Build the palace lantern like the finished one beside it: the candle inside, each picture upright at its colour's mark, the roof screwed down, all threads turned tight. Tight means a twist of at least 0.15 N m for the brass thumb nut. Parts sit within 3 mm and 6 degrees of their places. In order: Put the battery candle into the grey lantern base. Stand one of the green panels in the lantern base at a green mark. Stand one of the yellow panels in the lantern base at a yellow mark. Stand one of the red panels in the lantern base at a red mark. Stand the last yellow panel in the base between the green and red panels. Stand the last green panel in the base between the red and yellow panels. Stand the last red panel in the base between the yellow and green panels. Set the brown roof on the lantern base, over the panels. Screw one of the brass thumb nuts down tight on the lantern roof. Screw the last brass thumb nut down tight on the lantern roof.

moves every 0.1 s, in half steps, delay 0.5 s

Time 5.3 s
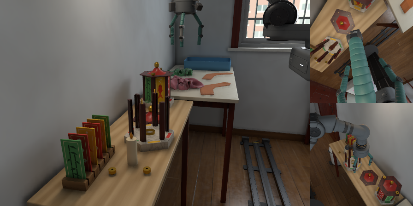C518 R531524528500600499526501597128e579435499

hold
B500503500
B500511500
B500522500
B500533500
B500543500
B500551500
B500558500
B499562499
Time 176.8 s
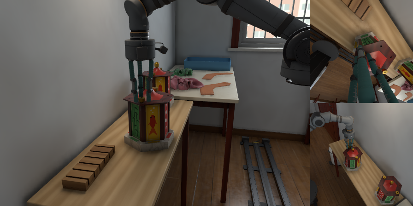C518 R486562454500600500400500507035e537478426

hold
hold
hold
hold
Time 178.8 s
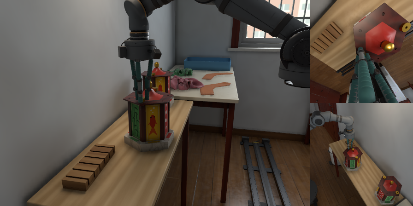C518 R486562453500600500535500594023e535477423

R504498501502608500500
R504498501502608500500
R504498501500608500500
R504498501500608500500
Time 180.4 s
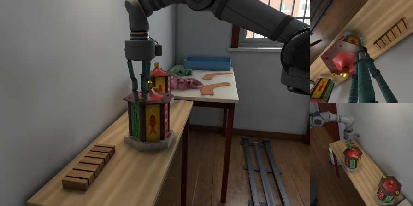C518 R486562453500600500457500410023e532483417

R498500498500394500500
R500500498500396500500
R500498500500394500500
R500500502498394500500
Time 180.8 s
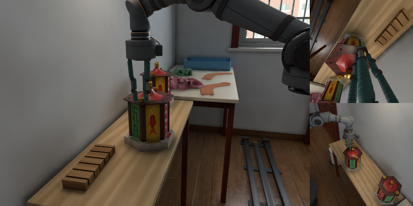C518 R486562454500600500478500402035e532482417

R500500500498396498500
R500500500500396500500
R500500498500394500500
R500498500500394500500
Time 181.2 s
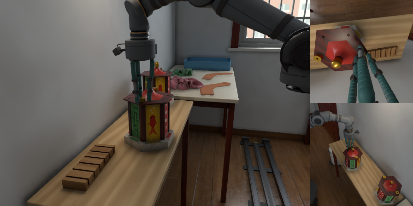C518 R486562453500600501563500422035e532479418

R500500500498396498500
R500500502498396498500
R500500500500394500500
R500500500500394500500
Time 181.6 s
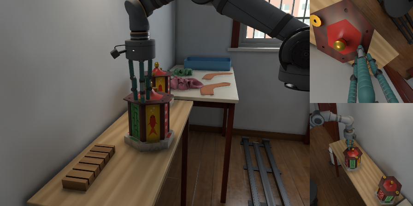C518 R486562453500600500600500491035e534477420

R500500500500394500500
R500500500498396498500
R500500500500396498500
R500500500500396500500
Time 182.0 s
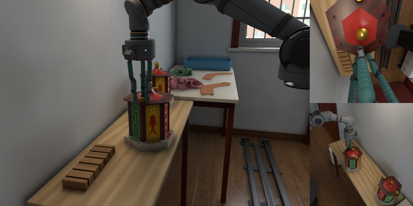C518 R486562453500600500583500556035e535477422

R500500500500394500500
R500500500500394498500
R500500500500396498500
R500500500498396498500
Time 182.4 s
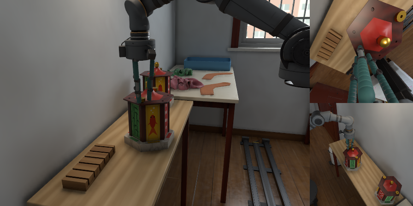C518 R486562454500600501508499600035e535477424

R500500500498394500500
R500500502500394500500
R500500500500394498500
R498500500500400498482
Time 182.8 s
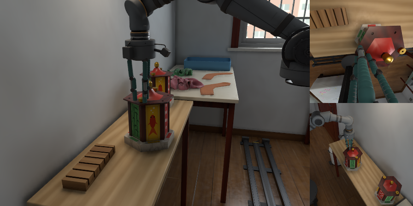C518 R486562453500600501442500582035e536477425

R500500498500426500500
R500500500500456500500
R500498500500478500500
R500500502
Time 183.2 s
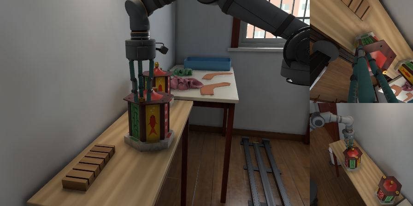C518 R486562454500600500401500516035e537478426

hold
R500500502500502500492
hold
hold
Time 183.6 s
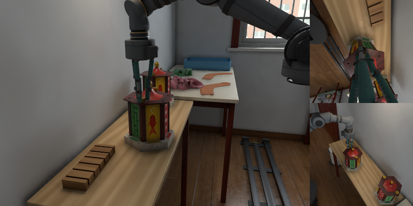C518 R486562453500600500403500477023e537478426

R500500502500546500500
R500500502500590502500
R500500502500606502500
R500500502500608500500
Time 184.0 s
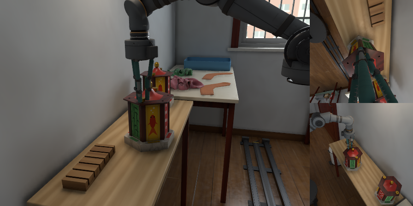C518 R486562453500600500403500477023e537478426

R500500502500608500500
R500500502500608500500
R501500504500608500500
R503500504502608500500
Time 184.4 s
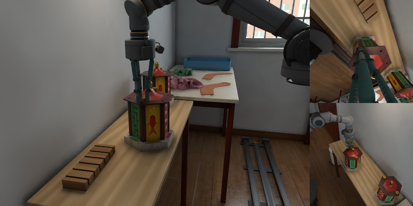C518 R486562453500600500404500529023e537477426

R503500504502608500500
R503500504502608502500
R503500504502608502500
R503500504500608500500
